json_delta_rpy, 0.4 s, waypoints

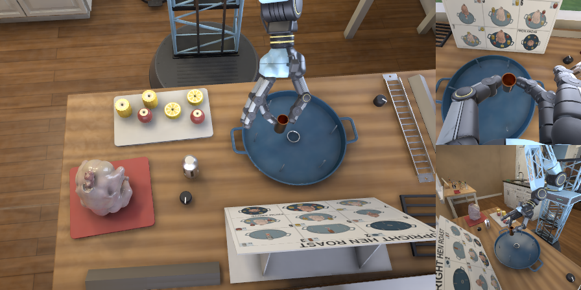R 695 155 135, 76 2 -64, 2 -100 0, 25, tips 0 -25 175, 30 98 175, 0 24 178, -30 98 175. Camera 1119 -74 949, -40 6 -92, 8 100 3

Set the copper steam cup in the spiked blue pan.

{"arm": {"position": {"x": -3.2, "y": 58.8, "z": -46.6}, "rotation": {"roll": 0.0, "pitch": 0.0, "yaw": 3.1}, "grip": 0.07, "thumb": {"thumb_x": 0.0, "thumb_y": 9.1, "thumb_z": -2.8}, "index": {"index_x": 0.0, "index_y": -0.1, "index_z": 0.1}, "middle": {"middle_x": 0.0, "middle_y": -14.7, "middle_z": -4.8}, "ring": {"ring_x": 0.0, "ring_y": -0.1, "ring_z": 0.1}}}
